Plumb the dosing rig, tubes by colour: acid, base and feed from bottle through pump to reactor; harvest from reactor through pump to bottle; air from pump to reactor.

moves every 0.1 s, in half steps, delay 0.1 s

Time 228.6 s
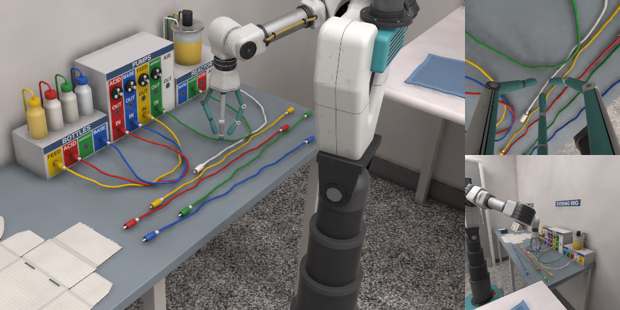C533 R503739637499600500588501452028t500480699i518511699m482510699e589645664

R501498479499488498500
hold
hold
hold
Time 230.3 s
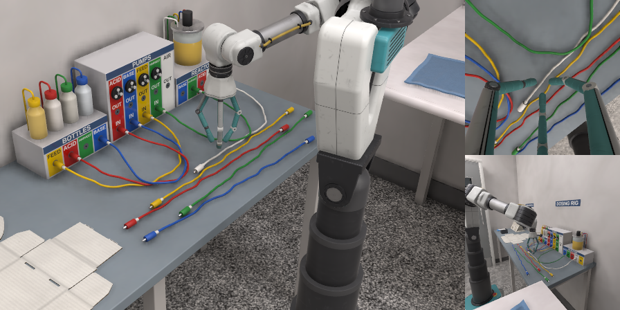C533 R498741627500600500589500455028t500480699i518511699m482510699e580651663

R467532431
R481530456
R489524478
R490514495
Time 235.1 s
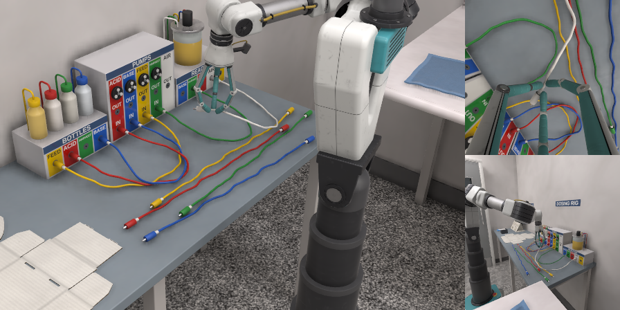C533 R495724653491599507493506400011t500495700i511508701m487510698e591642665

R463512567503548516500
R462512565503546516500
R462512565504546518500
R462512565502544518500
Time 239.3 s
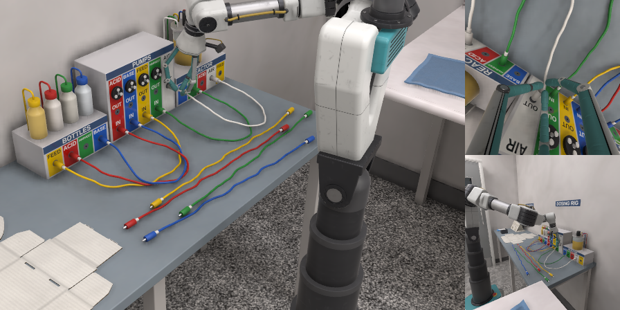C533 R472727683479597516444502417009t500496700i513506701m492511697e578648663

Rt500511496i482491494m501493499
Rt500512496i480491493m502493499
Rt500513495i478490492m503492498
Rt500514494i477489491m505491497
R490492508t500515494i476488490m506490497
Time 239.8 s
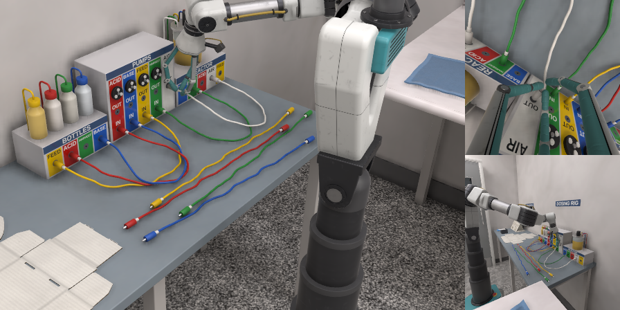C533 R472727683479597516444502417008t500497699i514505701m492511697e577648663

R488494508i474488490m507489496
R484496509t500516494i473487489m508488496
R484494509t500517493i472487488m509487495
R482492510t500518492i470486487m510486494
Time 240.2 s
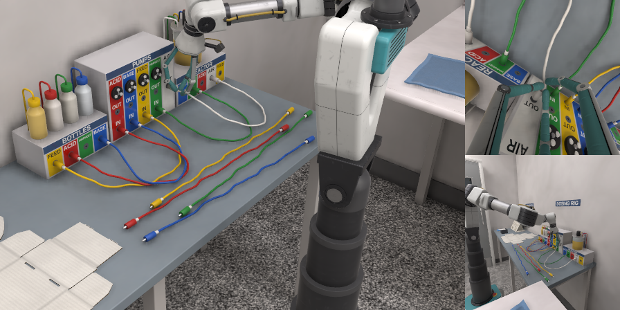C533 R471728683479597516445502417007t500498699i514504701m495512696e577649663

R483490512t500519492i468486486m510485494
Rt500519491i466485485m511484493
Rt500517493i468487487m508485495
Rt500510496i473491490m499490499
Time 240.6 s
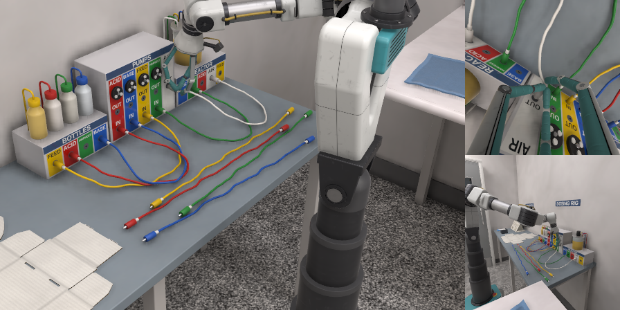C533 R471728684480597516444502417005t500502697i516502701m500509694e576649663

Rt500510496i472491489m500491499
Rt500494502i492502498m488497505
Rm491496505
Ri490502498m492496505
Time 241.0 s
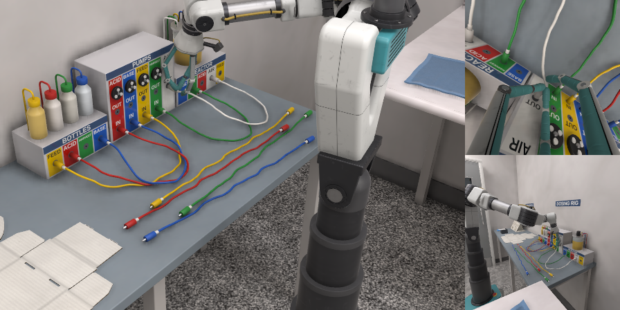C533 R470727684479596516444502417008t500497699i520506703m500507695e576649663

Ri489501497m493496504
Rm495497504
Rm495496503
Rm496496503
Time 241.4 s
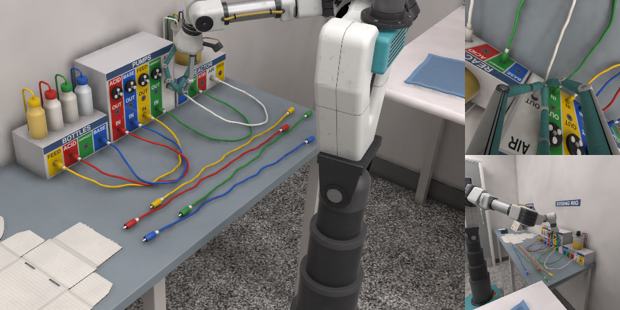C533 R470728684479597516444502417003t500495699i512507700m501506697e576649663

Rm497496502
hold
R487492504t500501500m498496502
R480492504t500510496i487493495m504492497
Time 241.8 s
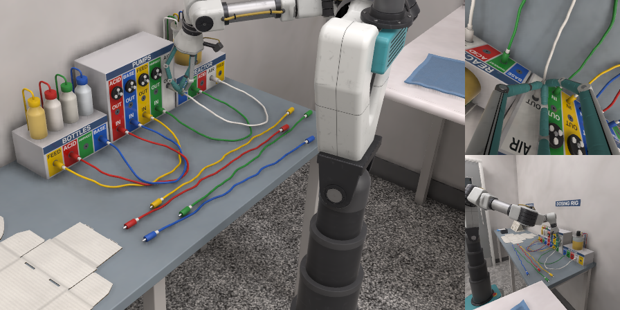C533 R470728685480597516444502417003t500493700i512506700m502503698e576649663

R478490505t500523490i472484486m519484488
R475490506t500535482i459477476m532477477
R475488506i459479476m533478477
R472488505
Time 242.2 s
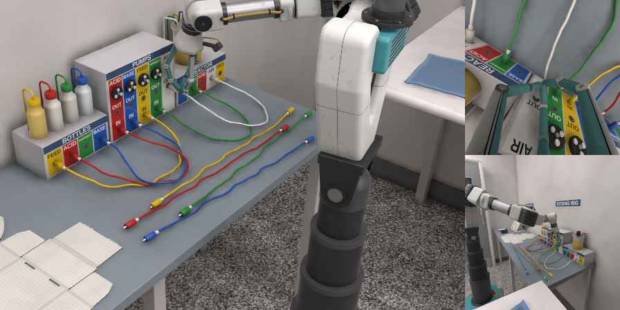C533 R470728685481597516444503417000t500495699i510501698m504501696e575649663

R470486506
hold
hold
R472486503
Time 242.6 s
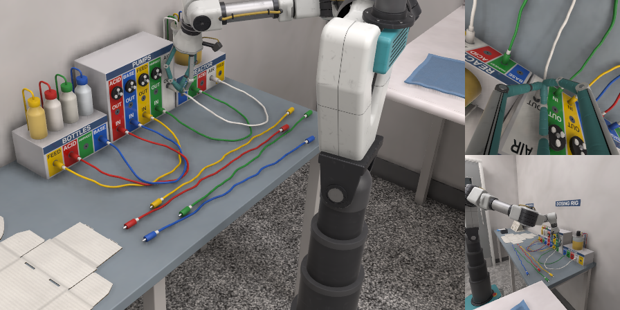C533 R470728685481597516443503418000t500495699i510501698m504501696e574649663

R468486494
R469486483
R475486476
R484488476t500531485i461486479m529479481
R504498486t500511495i483502494m505483494
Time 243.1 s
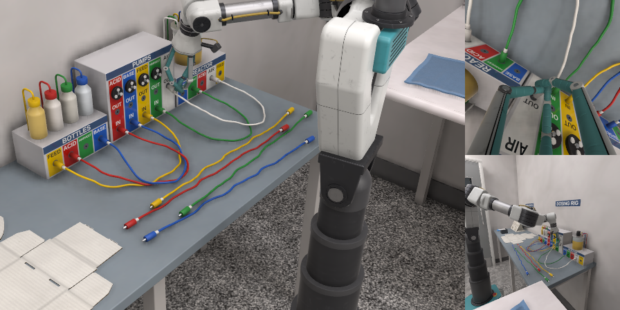C533 R467726683479596517444502417031t500516689i489481686m528498684e573649663

Rt500511496i484503495m504483495
Rt500503500i492507500m495488501
Rt500485508i512519511m474500512
Rt500482508i515521511m470503513
